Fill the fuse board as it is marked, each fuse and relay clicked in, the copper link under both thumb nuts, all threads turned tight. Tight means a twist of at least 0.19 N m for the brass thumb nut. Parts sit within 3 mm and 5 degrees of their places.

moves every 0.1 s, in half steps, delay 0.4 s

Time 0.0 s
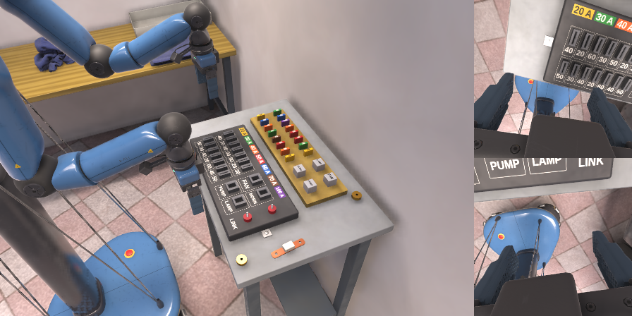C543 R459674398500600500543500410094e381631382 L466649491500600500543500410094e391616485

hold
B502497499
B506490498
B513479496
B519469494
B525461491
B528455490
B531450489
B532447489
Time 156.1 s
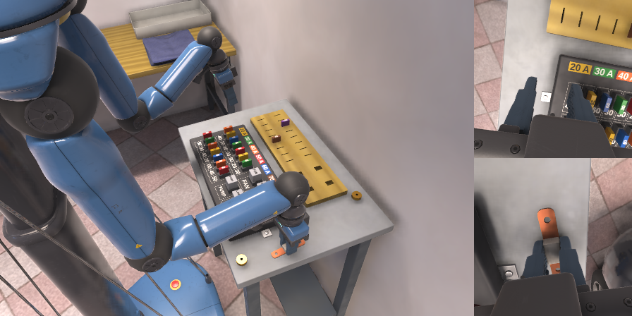C543 R521701375500600500543500410018e448644344 L484668502520598507534500406040e415643452

R500478500
R496458503
R480452524500502500500
R461454550500504500500
R448458567500506500500
R444466570500508500500
R449472563500508502500
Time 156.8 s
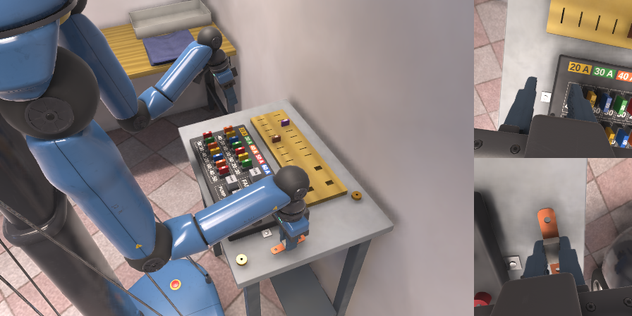C543 R521696375500600500543500410018e447644344 L484668502520598507534500406040e415643452

R457480553500508502500
R471492538502506500500
R482502524502504500500
R492504510
R498502502500502502500
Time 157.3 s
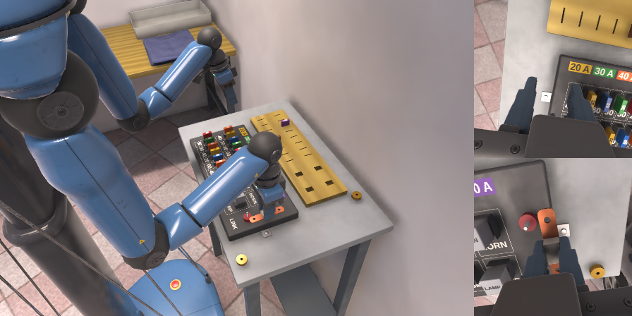C543 R507685393500600499537499407018e446644345 L484668502520598507534500406040e415643452

hold
R500498500500500500500
R500500500
R500502500
R500504498
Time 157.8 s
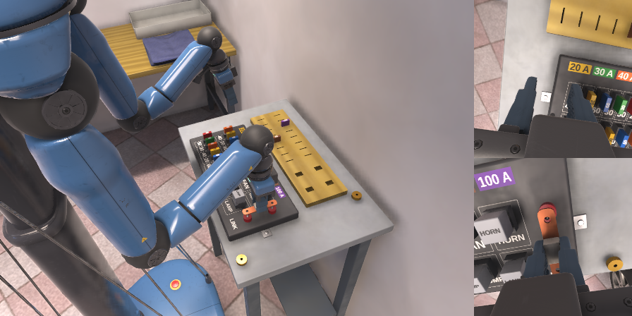C543 R503685398500600500534500406018e446644345 L484668502520598507534500406040e415643452

R500506498
R500506500
R498506500
R498510500
R500510500
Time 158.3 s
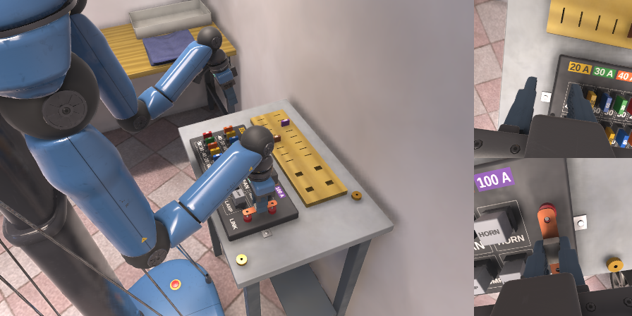C543 R504686397500600500534500406018e446644345 L484668502520598507534500406040e415643452

R500510500
R500510500
R500508500
R500506500
R500506500
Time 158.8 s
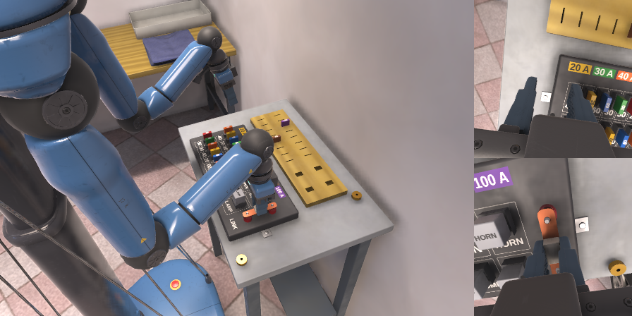C543 R503688398500600500534500406018e445644345 L484668502520598507534500406040e415643452

R500506498
hold
hold
R500502500
R500500500500500500511
